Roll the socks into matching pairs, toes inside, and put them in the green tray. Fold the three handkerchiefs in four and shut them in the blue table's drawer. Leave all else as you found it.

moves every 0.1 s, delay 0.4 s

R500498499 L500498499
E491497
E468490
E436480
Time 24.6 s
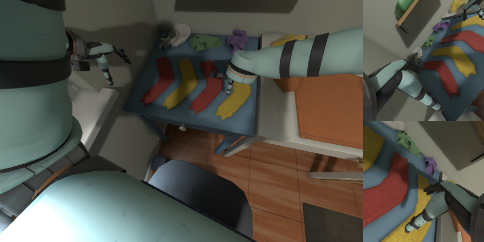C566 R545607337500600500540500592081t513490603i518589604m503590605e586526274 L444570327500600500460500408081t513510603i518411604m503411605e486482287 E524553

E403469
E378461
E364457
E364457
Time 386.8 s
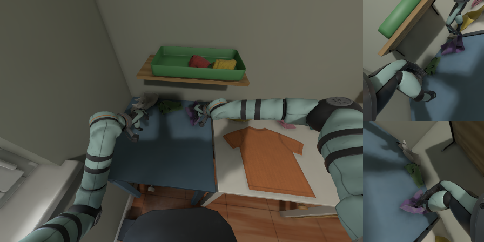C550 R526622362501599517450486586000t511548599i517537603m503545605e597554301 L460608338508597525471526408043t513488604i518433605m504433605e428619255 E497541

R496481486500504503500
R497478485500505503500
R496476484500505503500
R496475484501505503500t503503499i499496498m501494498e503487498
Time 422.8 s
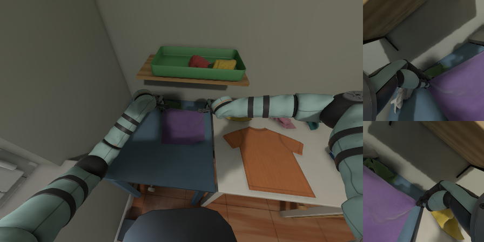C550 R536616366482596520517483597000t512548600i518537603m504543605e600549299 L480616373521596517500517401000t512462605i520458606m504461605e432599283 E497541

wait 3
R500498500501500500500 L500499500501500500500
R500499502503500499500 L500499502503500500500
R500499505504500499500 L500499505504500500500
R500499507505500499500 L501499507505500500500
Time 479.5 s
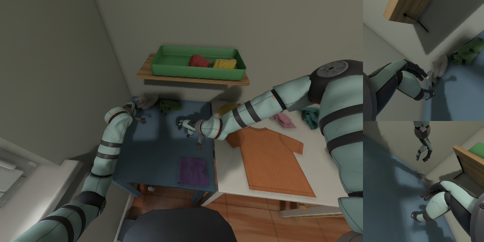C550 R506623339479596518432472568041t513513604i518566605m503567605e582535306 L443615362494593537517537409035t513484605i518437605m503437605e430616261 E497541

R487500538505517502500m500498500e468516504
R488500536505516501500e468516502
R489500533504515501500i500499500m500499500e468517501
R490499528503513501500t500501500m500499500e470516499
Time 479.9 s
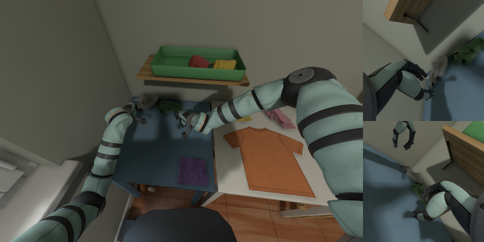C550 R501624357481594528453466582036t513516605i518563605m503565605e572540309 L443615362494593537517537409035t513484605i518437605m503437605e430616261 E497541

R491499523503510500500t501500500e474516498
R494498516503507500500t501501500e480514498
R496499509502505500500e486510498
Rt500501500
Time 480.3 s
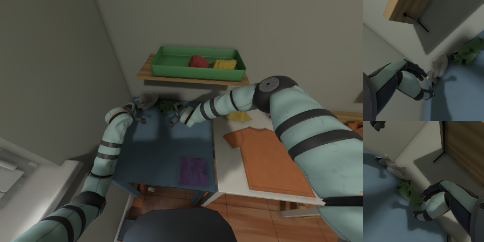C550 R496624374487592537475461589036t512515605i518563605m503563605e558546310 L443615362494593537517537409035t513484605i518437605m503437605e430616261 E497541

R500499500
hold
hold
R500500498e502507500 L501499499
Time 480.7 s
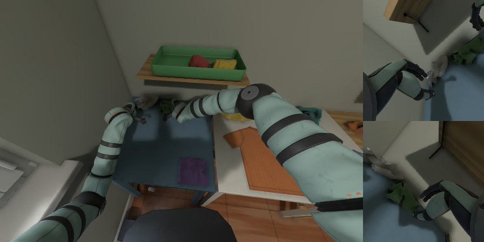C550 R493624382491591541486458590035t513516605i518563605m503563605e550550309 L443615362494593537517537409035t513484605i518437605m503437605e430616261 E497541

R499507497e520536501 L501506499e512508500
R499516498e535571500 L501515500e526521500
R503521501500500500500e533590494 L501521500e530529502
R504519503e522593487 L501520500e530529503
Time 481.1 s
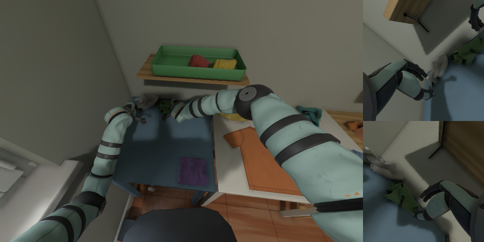C550 R493624382491591541486458590034t513516605i518563605m503563605e550551309 L443615362494593537517537409035t513484605i518437605m503437605e430616261 E497541

R503512502502500501500e508584480 L500512499e528522504
R503502500e495566474 Le525511504
R504495499503501500500e491537480
Re494512490 L500496498
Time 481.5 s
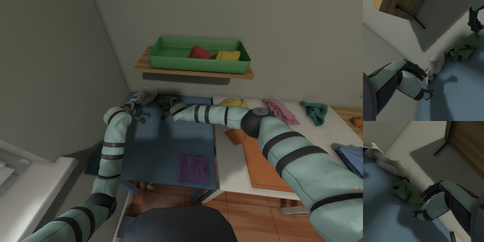C552 R492624377491592539486460590034t513516605i518562605m503563605e562577301 L443615357494593536517537409036t513484605i518437605m503437605e442618255 E497541

hold
hold
R500500500500500500500 Le503500501
R499504499e491517492 L500504499e510503501
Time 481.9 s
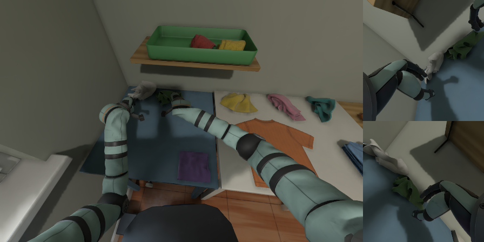C553 R494621376491591541487458590034t513516605i518562605m503563605e561592292 L443612355494593537517537409036t513484605i518437605m503437605e449618254 E497541

R499512498e479541480 L500512499e517511502
R500518499500500500500e471552475 L500518499e520518504
R502517500e469548476 L500517499e520519506
R502509500e468535478 L501508500e518513506
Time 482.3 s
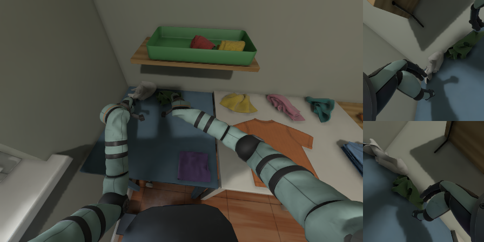C553 R493622375491591541487458590034t513516605i518562605m503563605e560594290 L443613355494593537517537409036t513484605i518437605m503437605e451618254 E497541

R501499499e472516482 L501498499e513503505
Re484503491 Le506498502
hold
R501498499
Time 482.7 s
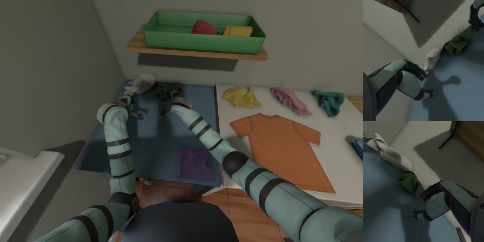C555 R494621371491591540486459590034t513516605i518562605m503563605e551602277 L444612350494593537516537409036t513484605i518437605m503437605e458615250 E497541

hold
R501499501501500500500i500499500m500499500
R501498505502499500500
R502498510502498500500t500501500e509492513
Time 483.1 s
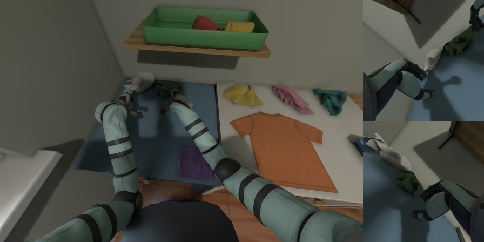C555 R494619370491591541486458590034t513516605i518562605m503563605e543606272 L444610350494593537517537409036t513484605i518437605m503437605e462615251 E497541

R503497518503497500500t500506499i500496499m500498499e515486521
R505497524505497500500t500503500i500498500m500498500e517481526
R506496527505496500500t500504500i500497500e517477527
R506496528505495501500t500499500i500501500m500501500e510476525
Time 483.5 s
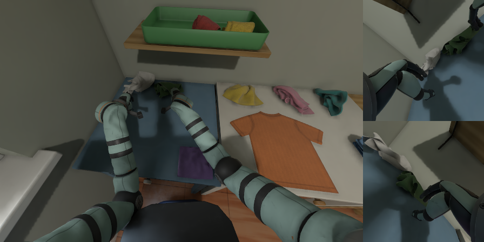C555 R494619372491590543486456589033t513516605i518562605m503562605e544605273 L444610350494593537517537409036t513484605i518437605m503437605e462615251 E497541

R505496526505496501500t500501500i500499500m500499500e502478520
R503496521504497501500t500499500
R502498513
R501500507501499500500
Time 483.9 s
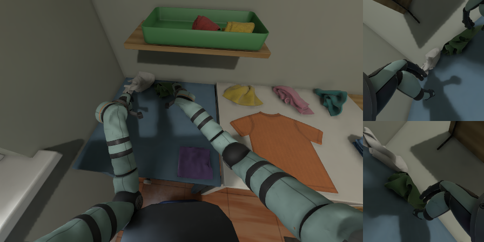C555 R496619385488587549480450584027t513520604i518559605m503560605e551596285 L444611350494593537517537409036t513484605i518437605m503437605e461615250 E497541

R500504504
R499508502
R499507500
R500504499
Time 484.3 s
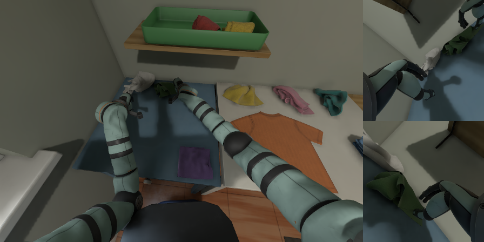C555 R497618392487585551478447582027t513520604i518559605m503559605e550590289 L444610350494593537517537409036t513484605i518437605m503437605e462615250 E497541

hold
R501499498
hold
hold
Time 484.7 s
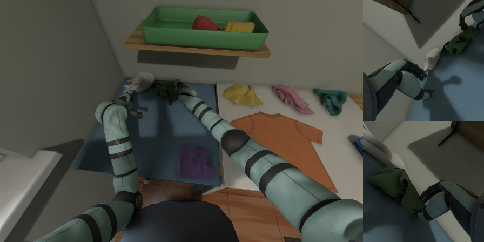C555 R496622393486585552478447582027t513519604i518558605m503559605e548588290 L444610350494593537517537409036t513484605i518437605m503437605e462615250 E497541

R500498499
Rt500499500i500502500m500501500
R501498500
R502497502
R502497504t500497500i500504500m500504500
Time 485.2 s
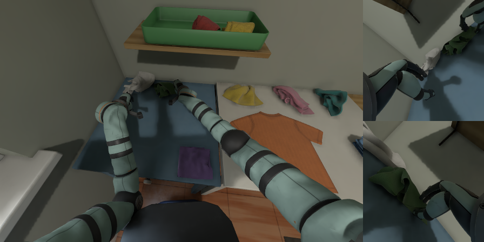C555 R496622393486585552478447582027t513519604i518558605m503559605e548588290 L444610350494593537517537409036t513484605i518437605m503437605e462615250 E497541

R502497505t500498500i500501500m500502500
R501497505t500496500i500504500m500504500
R500497503t500498500i500501500m500501500
R498496503t500496500i500503500m500503500
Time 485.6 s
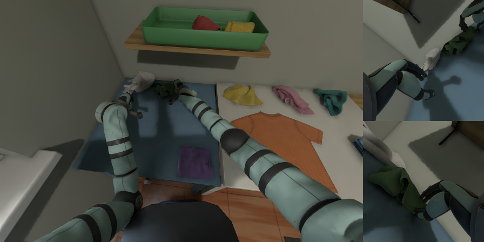C555 R497622395486585552478447582029t513519604i518560605m503560605e547586291 L444610350494593537517537409036t513484605i518437605m503437605e462615250 E497541

R495496504t500498500i500501500m500501500
R496495504501501500500t500497500i500502500m500502500
R497496500500500500500e475469505
R497498495499499500500t500499500e482477502
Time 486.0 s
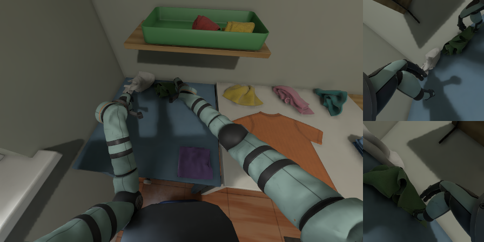C555 R497622397486585552478447582035t513516604i518563605m503564605e543581293 L444610350494593537517537409036t513484605i518437605m503437605e462615250 E497541

hold
hold
R502498496
hold
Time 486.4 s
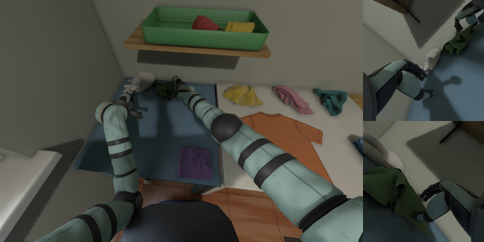C555 R494621399486584552478446582040t512513604i518565605m503566605e534570295 L444610350494593537517537409036t513484605i518437605m503437605e462615250 E497541

hold
hold
R502497497
hold
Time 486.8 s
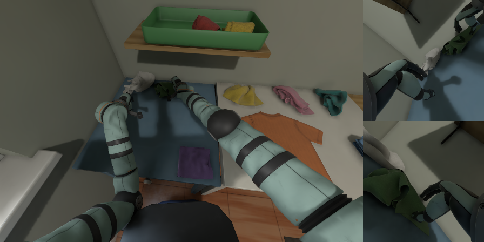C555 R494622399486585551478447582040t512513604i518565605m503566605e533570295 L444610350494593537517537409036t513484605i518437605m503437605e462615250 E497541

hold
R499494496501502500500t500501500i500499500m500499500e509518497
R499491494500503500500t501504500i500498500e516531493
R502491492498503499500t500502500m500498500e512527492
R501493490498503499500t500503500i500498500m500499500e504516493
R497496488498505500500t500507499i500495499m500497499e499510494
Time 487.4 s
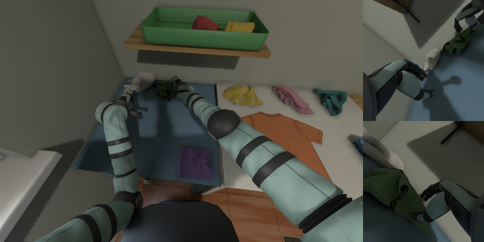C555 R494621399486585552478447582040t512513604i518565605m503566605e535573294 L444610350494593537517537409036t513484605i518437605m503437605e462615250 E497541

R494497487497506500500t500501500i500499500m500499500e496506495
R492498486497506499500t500504500i500497500m500498500e495503496
R491498486497507499500t500498501i500501501e494500497
R493499488498506500500e494498498
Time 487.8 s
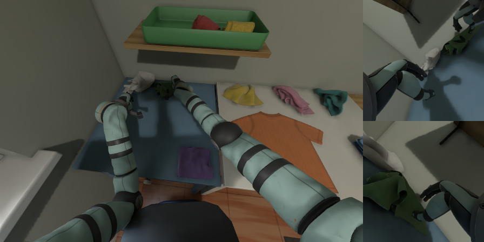C555 R493619396490586550482449584036t513516604i518563605m503564605e538582291 L444610350494593537517537409036t513484605i518437605m503437605e461615250 E497541

R496499491499503500500t500498500i500501500e496498499
R498498495499501500500e497497501
hold
hold
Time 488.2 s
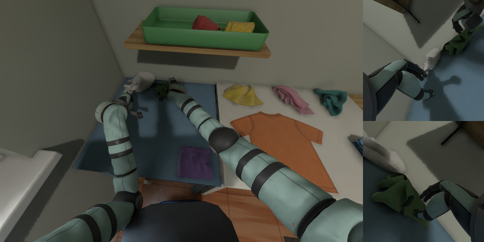C555 R490619392495588547489453588030t513519604i518561605m503562605e537584289 L444610350494593537517537409036t513484605i518437605m503437605e462615250 E497541

hold
hold
Re503494505
Re508491509
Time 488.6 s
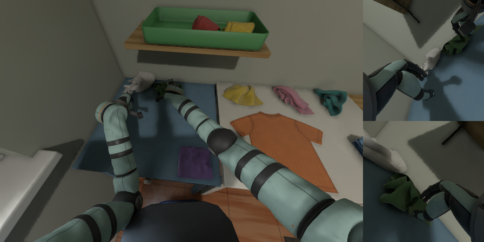C555 R489620390496589546492454589032t513517604i518562605m503562605e536584288 L444610350494593537517537409036t513484605i518437605m503437605e462615250 E497541

Re509489510
R501498498e508488510
Re507487510
Re505486509
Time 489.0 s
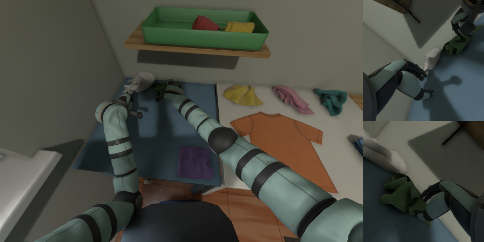C555 R489620390496589546492454588032t513517604i518562605m503562605e538583290 L444610350494593537517537409036t513484605i518437605m503437605e462615251 E497541

Re503485509
R501498499499501500500t500497500i500502500m500502500e500484508
R499500501498505500500i500503500m500503500e481484502
R497502502498509500500
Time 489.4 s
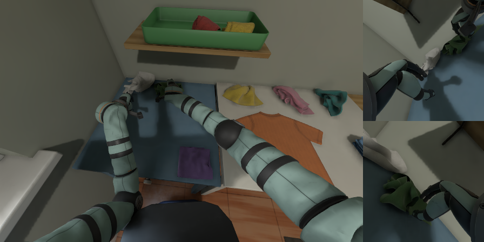C555 R489620390496589546492454588032t513517604i518562605m503562605e542578294 L444611350494593537517537409036t513484605i518437605m503437605e462615250 E497541

R498503500499508500500e451486484
R500502497e460490483
R502498496e483497492
R502501494e505503502
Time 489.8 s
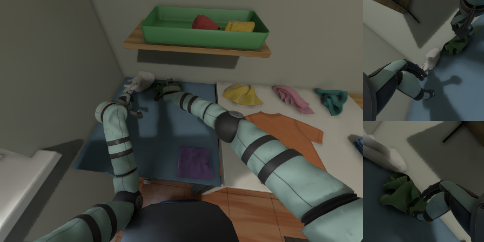C555 R488621391499589545499455589037t512515604i518564605m503564605e534572294 L444610350494593537517537409036t513484605i518437605m503437605e461615250 E497541

R503502494e518506508
R503501493500499500500e524505511
R504501490499498500500e529506511
R505500487499498500500e532506510
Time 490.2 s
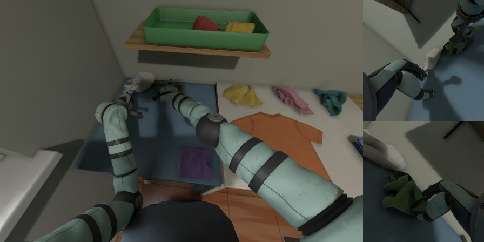C555 R488622391501590544501456590038t512514604i518565605m503565605e526570291 L444611350494593537517537409036t513484605i518437605m503437605e462615251 E497541

R506499486499498500500t499495501
R506499486499497500500t499494501
R505499489t499493501
R503499492499499500500
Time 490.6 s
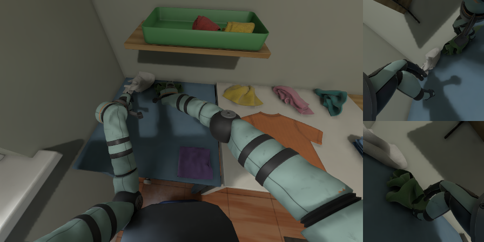C555 R489623388500590544500456590035t513518604i518565605m503565605e539572296 L444611350494593537517537409036t513484605i518437605m503437605e462615251 E497541

R502500495t499493500
R501500497500499500500t499493500
Rt498492500
Rt498492501
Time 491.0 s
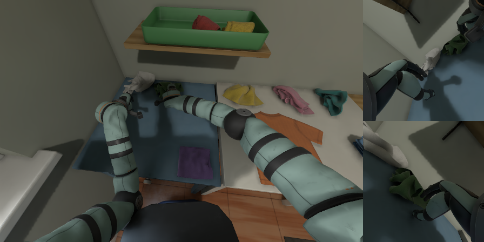C555 R490623384499590543497457590036t513517604i518565605m503565605e548573298 L444610350494593537517537409036t513484605i518437605m503437605e461615251 E497541

Rt499495501i500499500m500499500
R500499500502500502500t500502500i500497500
R499499501503500503500t499500500i500498500m500498500
R498500503505500504500t501503500m500499500
R496499504506499505500t501506499i500496499m500498500
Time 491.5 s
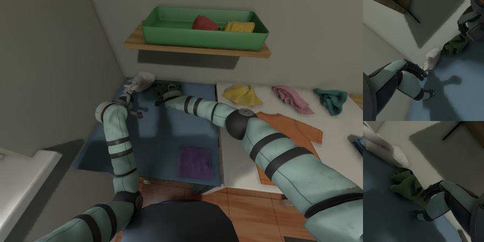C555 R490623383498590543497457590036t513516604i518565605m503565605e549573298 L444610350494593537517537409036t513484605i518437605m503437605e462615251 E497541

R497498503505499504500t501510498i500493499m500497499
R498498503503500502500i500494499
R499497503502501501500t500496501i500502501m500499501
R500497503i500504501m500500501
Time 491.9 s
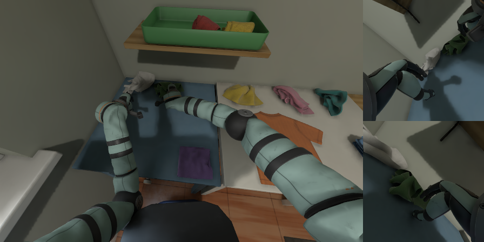C555 R489623385494588547499453588032t512518604i518563605m503563605e548575298 L444610350494593537517537409036t513484605i518437605m503437605e462615251 E497541

R500498503501501500500
R501498503i500501500
R501498503
R500498502
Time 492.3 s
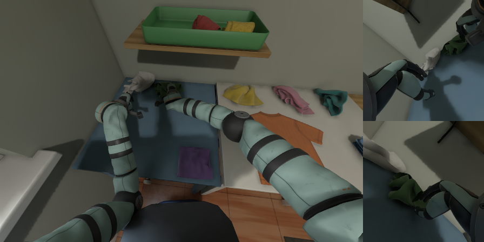C555 R488623387491586551501449586024t513523603i518559605m503561605e545575297 L444610350494593537517537409036t513484605i518437605m503437605e462615250 E497541

R501498501t499499500
R501498500501500500500
hold
Rt499499500
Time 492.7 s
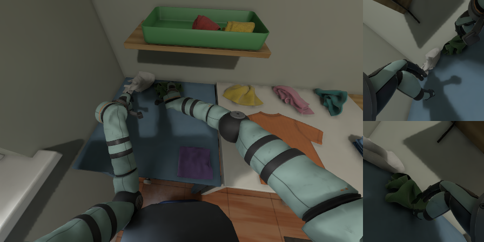C555 R488623389492585551501449586030t513519604i518561605m503561605e542574296 L444610350494593537517537409036t513484605i518437605m503437605e462615251 E497541

Rt500498500
hold
L500498499
R501497498e499501502 L500497499
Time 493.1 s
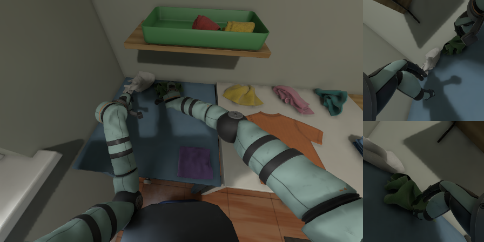C555 R488622390492585552501448585030t513518604i518561605m503561605e541574296 L444610350494593537517537409036t513484605i518437605m503437605e462615250 E497541

Re505505506 Le502506505
R501498499e508508508 L501499499e503509508
R501500500t500501500e506508507 Le502509507
R501499499
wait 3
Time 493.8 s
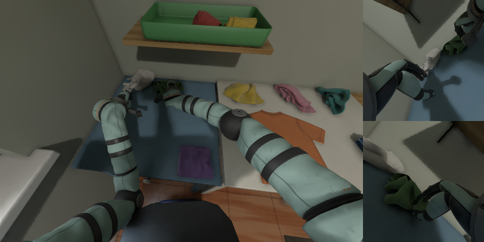C556 R488619388492585552501448585031t513517604i518561605m503561605e545573297 L444607348494593537517537409036t513484605i518437605m503437605e463615251 E497541

L500499499
hold
R501499499499501500500
R501499499497501501500
